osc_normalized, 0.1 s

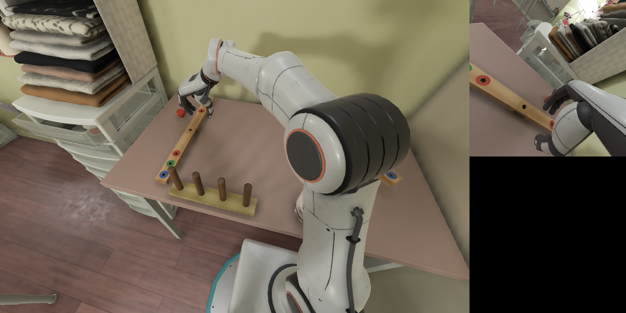R 570 473 95, 24 -2 -97, 15 99 2, 61, tips 22 25 177, 34 108 178, 9 108 178, -14 57 94, -30 55 85. Camera 15 177 558, 61 16 -78, 25 -97 0

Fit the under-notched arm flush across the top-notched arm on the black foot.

[-0.004, 0.065, -0.038, 0.000, -0.001, 0.074, 0.10, 0.000, 0.000, 0.000, 0.000, 0.000, 0.000, 0.000, 0.000, 0.000, 0.000, 0.000, 0.000, 0.000, 0.000, 0.000]
